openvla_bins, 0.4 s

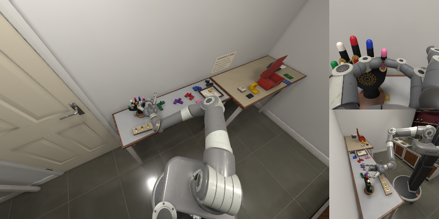R -172 -79 994, -46 -72 51, 89 -34 31, 4, tips 0 -17 158, 30 106 171, 0 10 159, -30 108 170. Camera 952, 0 -58 -82

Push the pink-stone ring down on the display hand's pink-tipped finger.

132 150 95 116 136 126 27 128 123 128 128 134 124 128 134 129 128 132 125
